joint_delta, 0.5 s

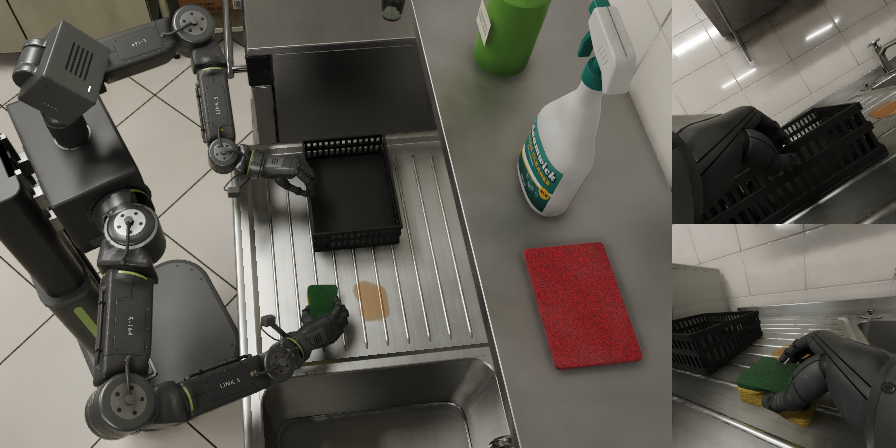R joints 88 122 -120 119 0 17 121, 349 -422 29, 43 66 -62, 90 -39 20, 48, tips 14 8 105, 18 68 106, 3 69 106, -11 68 103, -23 69 91. L joints 90 7 -113 115 -5 -68 119, 448 -180 77, 44 -51 -74, -69 35 -64, 4, tips 13 -30 104, 18 -48 105, 3 -45 104, -11 -43 103, -24 -47 92. Torso joints 697. Camera 70 -890 1348, 27 41 -87, 86 -51 2

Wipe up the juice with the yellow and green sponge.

R493526524542515427516464t500525496i500487498m500491498r500491499l500492500 L500500500501499499500496t501484494i499509497m500503498r500501499l501502499
